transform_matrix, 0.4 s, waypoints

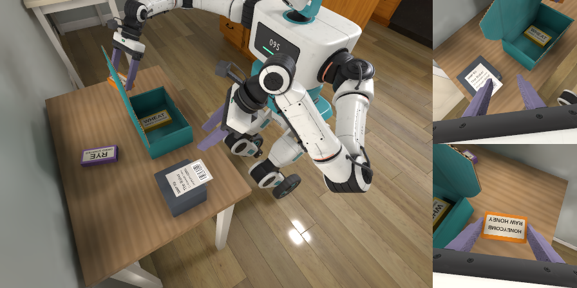R 619 -314 77, 54 20 -82, 30 -95 -3, 94. L 507 161 171, 42 -35 -84, -65 -76 0, 56. Base. Camera 688 490 644, -33 -50 -80, -85 53 2
right matrix: 0.786 0.300 0.540 0.619 0.228 -0.953 0.197 -0.314 0.574 -0.032 -0.818 0.077; gripper: 0.094
left matrix: 0.640 -0.646 0.416 0.507 -0.542 -0.763 -0.351 0.161 0.545 -0.001 -0.839 0.171; gripper: 0.056
base: 0.000 0.000 0.000

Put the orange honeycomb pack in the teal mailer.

right matrix: 0.823 0.146 0.548 0.583 0.073 -0.985 0.154 -0.223 0.563 -0.087 -0.822 0.124; gripper: 0.083
left matrix: 0.640 -0.646 0.417 0.507 -0.542 -0.763 -0.351 0.161 0.545 -0.001 -0.839 0.171
